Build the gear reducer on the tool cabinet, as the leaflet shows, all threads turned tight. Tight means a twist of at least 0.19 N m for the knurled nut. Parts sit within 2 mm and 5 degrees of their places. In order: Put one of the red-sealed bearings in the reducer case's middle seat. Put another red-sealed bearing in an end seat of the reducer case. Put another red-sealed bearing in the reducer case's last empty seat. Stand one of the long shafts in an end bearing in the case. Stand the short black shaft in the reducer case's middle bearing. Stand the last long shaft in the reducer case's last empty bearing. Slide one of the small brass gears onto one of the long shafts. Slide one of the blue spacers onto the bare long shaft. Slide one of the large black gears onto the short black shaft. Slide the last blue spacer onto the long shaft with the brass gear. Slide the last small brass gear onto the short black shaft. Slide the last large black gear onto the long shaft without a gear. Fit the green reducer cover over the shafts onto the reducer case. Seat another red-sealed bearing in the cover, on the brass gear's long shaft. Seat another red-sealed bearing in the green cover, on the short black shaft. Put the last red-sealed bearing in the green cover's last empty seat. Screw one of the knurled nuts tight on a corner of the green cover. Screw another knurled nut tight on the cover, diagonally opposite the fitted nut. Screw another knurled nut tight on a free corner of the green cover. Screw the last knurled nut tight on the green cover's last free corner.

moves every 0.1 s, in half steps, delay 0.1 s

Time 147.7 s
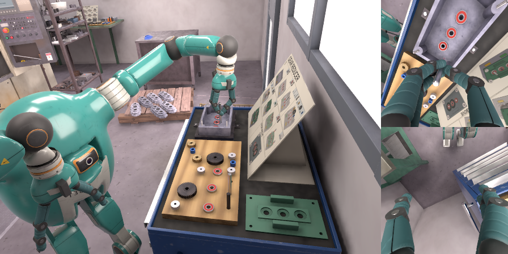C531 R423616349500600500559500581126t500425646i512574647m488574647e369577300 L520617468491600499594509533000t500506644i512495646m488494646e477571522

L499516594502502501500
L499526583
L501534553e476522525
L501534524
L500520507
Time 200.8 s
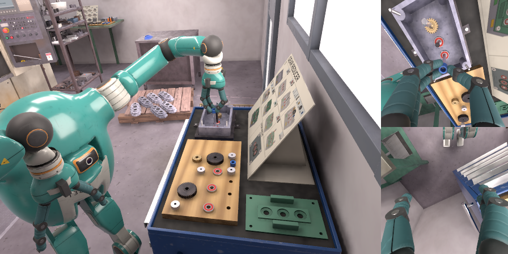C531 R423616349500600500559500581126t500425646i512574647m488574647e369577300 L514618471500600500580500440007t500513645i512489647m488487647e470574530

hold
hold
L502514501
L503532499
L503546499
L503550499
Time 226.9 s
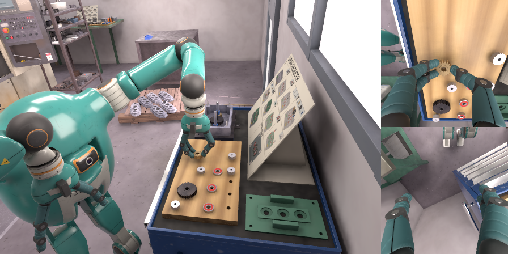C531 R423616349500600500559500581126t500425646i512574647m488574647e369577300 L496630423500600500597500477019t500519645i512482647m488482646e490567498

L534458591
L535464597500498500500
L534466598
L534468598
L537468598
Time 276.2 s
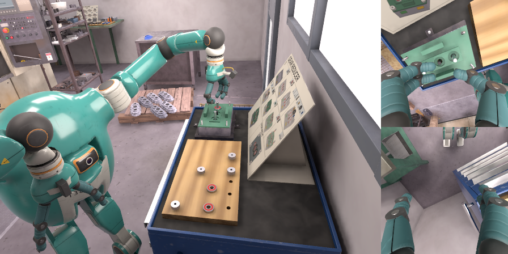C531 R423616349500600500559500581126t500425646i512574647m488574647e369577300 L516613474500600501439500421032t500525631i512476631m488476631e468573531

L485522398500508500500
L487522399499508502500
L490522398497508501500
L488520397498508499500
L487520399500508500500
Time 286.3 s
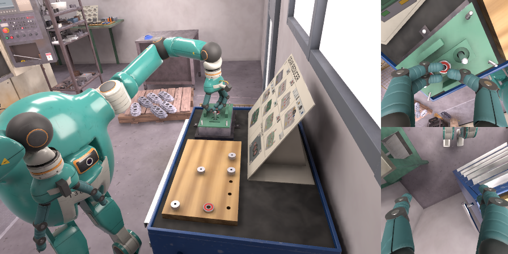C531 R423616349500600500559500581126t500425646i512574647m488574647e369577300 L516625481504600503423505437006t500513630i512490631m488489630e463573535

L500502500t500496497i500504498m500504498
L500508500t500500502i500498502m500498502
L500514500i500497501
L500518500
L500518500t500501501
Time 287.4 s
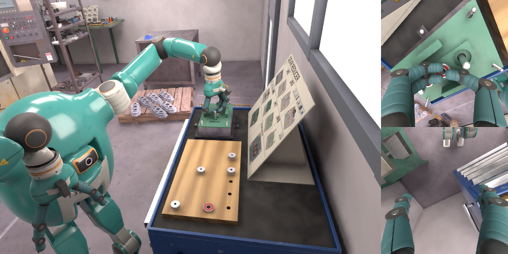C531 R423616349501600500559500581126t500425646i512574647m488574647e369577300 L516629481504600503423505437002t500510627i512490629m488490629e463573535

L502516501t500494498i500506498m500506498
L501496503t500495499
L501472498t500497500i500502500m500503500
L499444480500494500500t500503501i500496502m500496502
L494434458500486500500t500513504i500487503m500487503
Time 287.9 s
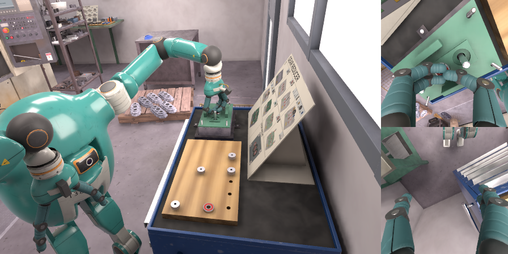C531 R423616349500600500559500581126t500425646i512574647m488574647e370577300 L516627481504600503423505437000t500505626i512495627m488495627e463573535

L492458428500476500500t500519504i500481503m500481503
L490488405499468502500t500517504m500484502
L488506397499466502500t500511502m500490501
L486512396499466502500
L486514396499466502500t500502499e556496432
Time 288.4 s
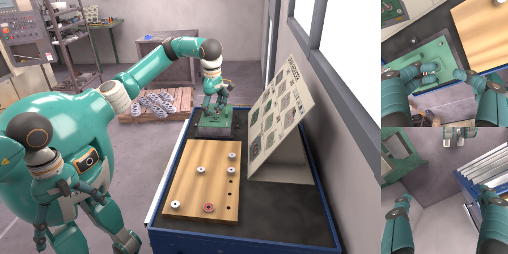C531 R423616349500600500559500581126t500425646i512574647m488574647e370577300 L513618461502600504439504421030t500524630i512477630m488477630e476573524

L486514396497464501500
L489512395498464499500
L488516397497466501500
L488516397497466501500
L488514397497466501500e532498414
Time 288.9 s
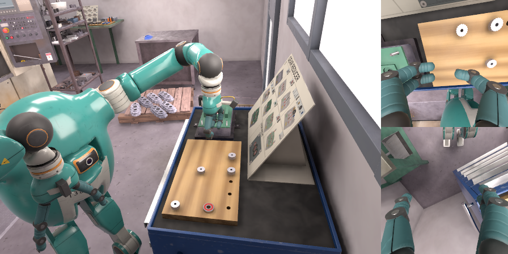C531 R423616349500600500559500581126t500425646i512574647m488574647e369577300 L509622432501600503467503405034t500526629i512475630m488475631e490573503

L486514396498466499500
L486514396498466499500
L488516397497464501500
L488514397497464501500
L486514396497466501500
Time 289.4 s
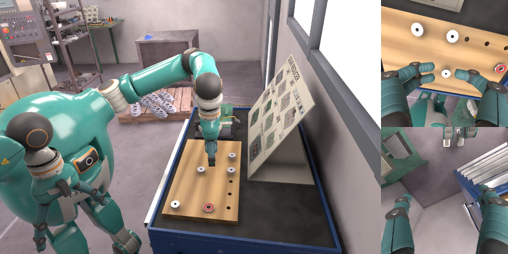C531 R423616349500600500559500581126t500425646i512574647m488574647e369577300 L505626404500600502500502400034t500526629i512475630m488475631e497573477

L486514396498466499500
L489514400498468499500e488498404
L489514407498470499500e484500411
L490510427498476499500
L494508451498484499500
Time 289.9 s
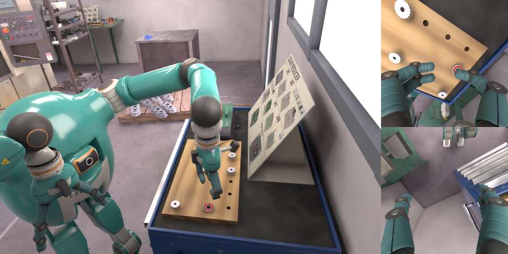C531 R423616349500600500559500581126t500425646i512574647m488574647e370577300 L502630376499600501530501405034t500526629i512475630m488475631e495574451

L498500477498492499500
L499500494
L500500500
hold
hold
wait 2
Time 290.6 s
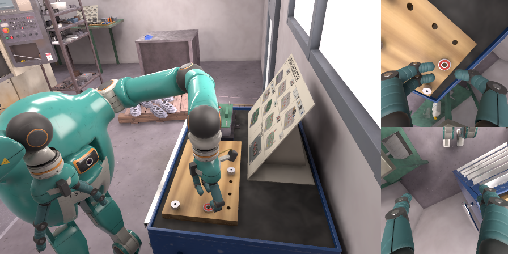C531 R423616349500600500559500581126t500425646i512574647m488574647e370577300 L501631370500600501537501407034t500526629i512475630m488475631e494575444

L498520499
L497538498
L498542499
L500532500
L500518500
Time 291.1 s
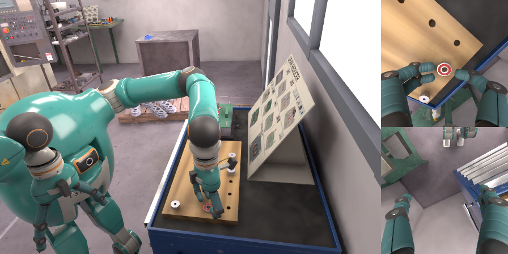C531 R423616349500600500559500581126t500425646i512574647m488574647e370577300 L501638370500600501537501407034t500526629i512475630m488475631e495578444

hold
hold
Lt500494500i500504500m500504500
Li500505500m500505500
Lt500494500m500505500
Li500505500m500505500
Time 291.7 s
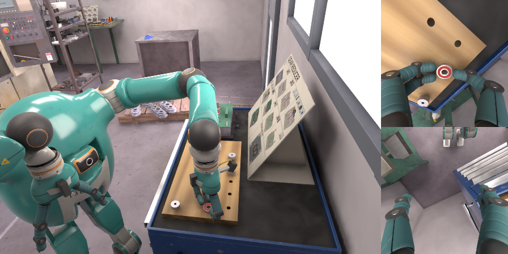C531 R423616349500600500559500581126t500425646i512574647m488574647e370577300 L501639370500600501537501407026t500522629i512479630m488479631e495579444

Lt500498500i500505500m500505500
Lt500503500i500505500m500500499
Lt500500499i500501499m500501499
Lt500496497i500503498m500504498
Lt500493497i500503498m500505498
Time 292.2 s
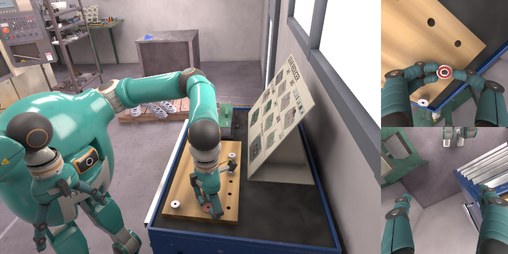C531 R423616349500600500559500581126t500425646i512574647m488574647e370577300 L501639370500600501537501407022t500522629i512483631m488481630e495579444

Lt500496498i500502499m500504499
Lt500495498i500503498m500505498
hold
Lt500493498i500505498m500507498
L500498500t500493497m500507497
L501484510500494500500i500506498m500508497
L504468524500486500500t500493497
L509464556500470500500i500506497
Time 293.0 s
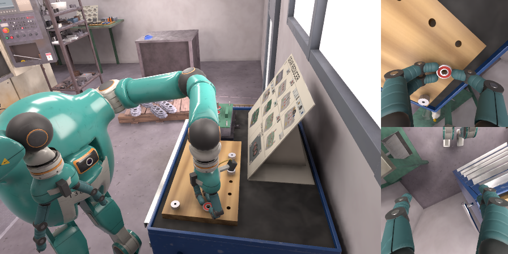C531 R423616349500600500559500581126t500425646i512574647m488574647e370577300 L501638370500600501539501408021t500520629i512483631m488482631e495578445

L513470587500454500500t500492496
L515476605500444500500
L516480608500442500500t500491496i500507497m500509496
L514480607502442501500t500490495
L514480607502442501500e489480602
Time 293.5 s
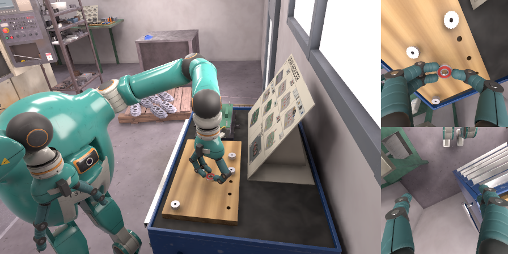C531 R423616349500600500559500581126t500425646i512574647m488574647e369577300 L504630393500600500573500432021t500521629i512483631m488482631e498573468

L515480605500442500500
L515480605500442500500
L517480606502442501500
L517478606502442501500
L515478605502442501500
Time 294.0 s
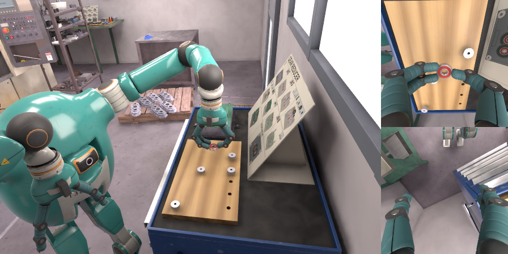C531 R423616349500600500559500581126t500425646i512574647m488574647e369577300 L509624422500600500598500480021t500520630i512483631m488482631e492570495

L515480605502442501500
L515480605500442500500
L515480605500442500500
L515480602502444501500
L515482595502448501500
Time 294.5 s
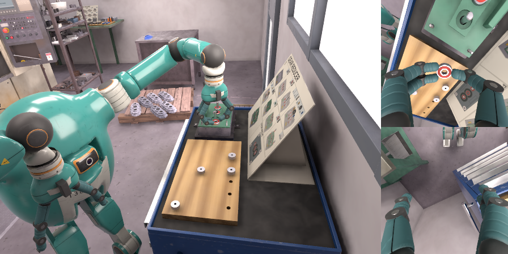C531 R423616349500600500559500581126t500425646i512574647m488574647e369577300 L513619451500600500594500535021t500520630i512483631m488482631e480571518

L512486574500460500500
L508490550500472500500
L505494525502486501500
hold
hold
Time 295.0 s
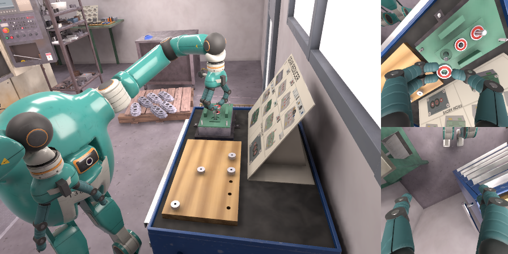C531 R423616349500600500559500581126t500425646i512574647m488574647e369577300 L516615468499600500577501563021t500520630i512483631m488482631e472573528

L498500499501500498500
hold
L500500500
hold
hold
hold
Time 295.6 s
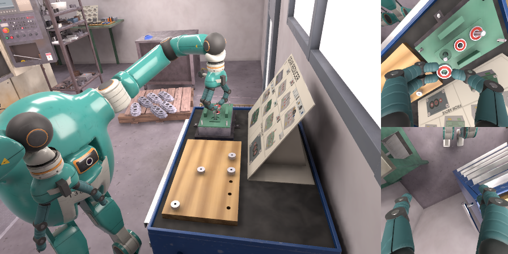C531 R423616349500600500559500581126t500425646i512574647m488574647e369577300 L516615468500600500577500563021t500520630i512483631m488482631e472573527

L493508510t500491496m500510495
L489518517502500501500
L490522515
L496522507
L498520503
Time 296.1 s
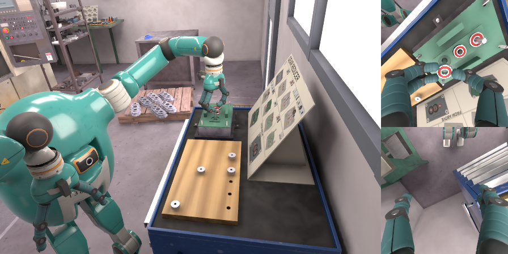C531 R423616349500600500559500581126t500425646i512574647m488574647e369577300 L514619471500600501577500563021t500521630i512483631m488482631e470573529

L499516502
L500510500
hold
hold
hold
L500504500t500493497i500505498m500507497
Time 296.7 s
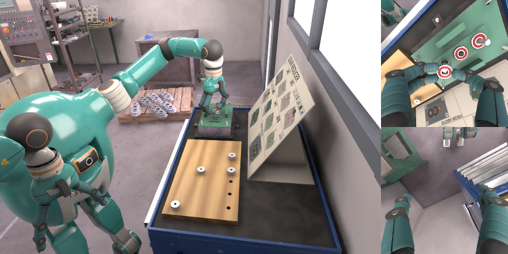C531 R423616349500600500559500581126t500425646i512574647m488574647e369577300 L514621471500600501577500563021t500521630i512483631m488482630e469574530

L502500501t500498499i500502499m500503499
L503496502t500501500i500499500m500499500
L505490503497500501500t500502500i500498500m500498500
Lt500503500i500497500m500497500
Lt500502500
Lt500500499i500497500
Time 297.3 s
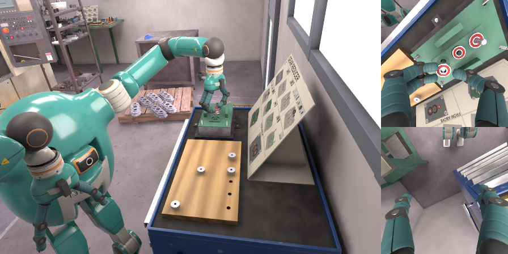C531 R423616349500600500559500581126t500425646i512574647m488574647e369577300 L515620472499600500577501563025t500523630i512481631m488480630e469574530

L501500498t500492499i500505500m500505500
Lt500493500i500505500m500505500
Lm500505500
Lt500497500i500505500m500505500
Lt500498500i500504500m500505500
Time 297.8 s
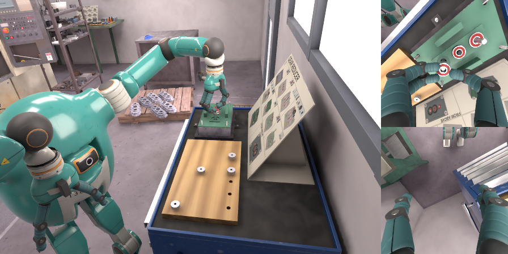C531 R423616349500600500559500581126t500425646i512574647m488574647e369577300 L515619472499600500577501563015t500517630i512485631m488484630e469574530

Lt500497500
Lt500497500i500502500
Lt500499499i500502499m500501499
Lt500495496i500506497m500505497
Lt500499499i500502499m500501499
L500504500t500496498i500503499m500504499
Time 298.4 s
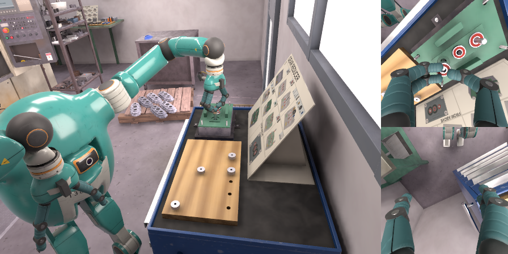C531 R423616349500600500559500581126t500425646i512574647m488574647e369577300 L515619472499600500577501563004t500512628i512491629m488491629e469574530

L500514500t500501502i500497502m500498502
L500520500
L499524502
L501534503t500502503i500496503m500496503
L501540503
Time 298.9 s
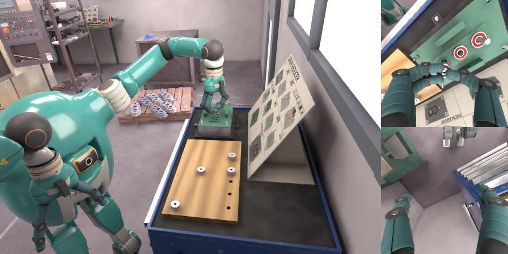C531 R423616349501600500559500581126t500425646i512574647m488574647e369577300 L515622471500600499577500563001t500511627i512492628m488492628e469573530

L501542503t500503504i500495504m500495504
L501540503i500494504m500495504
L501540503i500494505m500494505
L501540503t500504505
L501534503t500505505i500493506m500493505
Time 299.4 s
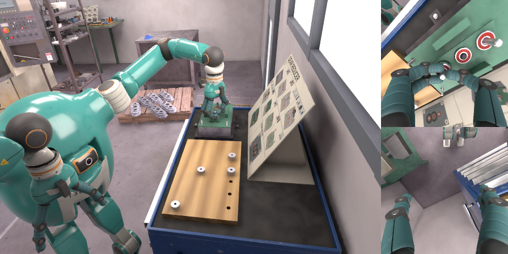C531 R423616349500600500559500581126t500425646i512574647m488574647e369577300 L515627471500600499577500563001t500510627i512491628m488491628e469574531

Lt500505505m500493506
L501526503t500506506i500492507m500492507
hold
Lt500507506i500491507m500491507
Lt500507506i500490508m500491508
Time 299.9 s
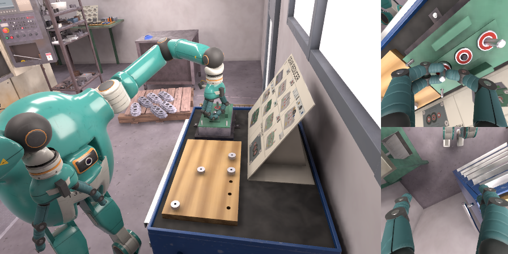C531 R423616349501600500559500581126t500425646i512574647m488574647e369577300 L515628471500600499577500563002t500510628i512491629m488491628e469574531

Lm500490508
Lt500507506i500490508
L501524503t500508506i500489508m500489508
L501518503m500489508
L499512502m500489508
L499506502i500489506m500489507
L500502500t500510504i500486505m500485506
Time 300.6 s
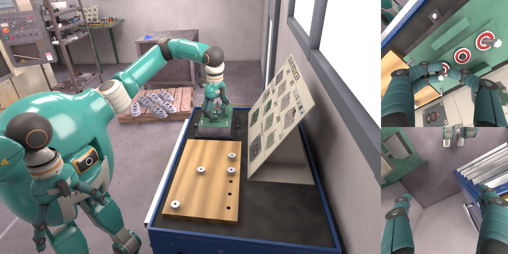C531 R423616349500600500559500581126t500425646i512574647m488574647e369577300 L515627472500600499577501563009t500514632i512488633m488488632e468574531

L500500500t500505500i500487503m500486504
L498496499t500499496i500489502
L497494501t500495495i500494500m500492501
L500494500i500503498m500501498
L500496500i500509496m500508496
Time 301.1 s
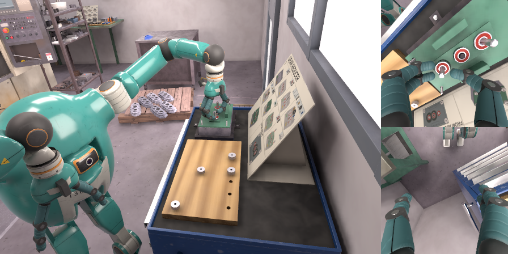C531 R423616349501600500559500581126t500425646i512574647m488574647e369577300 L515625472499600500577501563025t500518630i512475635m488475636e469574531

Li500509496m500509496
Lm500507497
hold
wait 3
Lt500497500i500505499m500506499
hold
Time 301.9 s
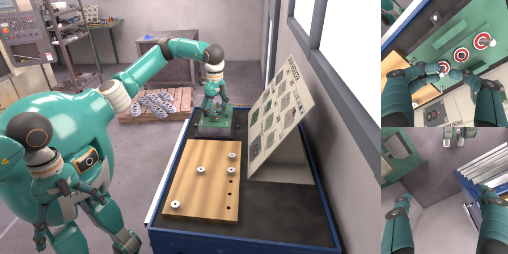C531 R423616349501600500559500581126t500425646i512574647m488574647e369577300 L515625472499600500577501563014t500516629i512484631m488484631e469574531

Lt500496500i500505500m500505500
Lt500500499i500501500m500501500
Lt500495497i500504498m500504498
Lt500501500i500501500m500501500
L500504500t500496498i500504498m500504498
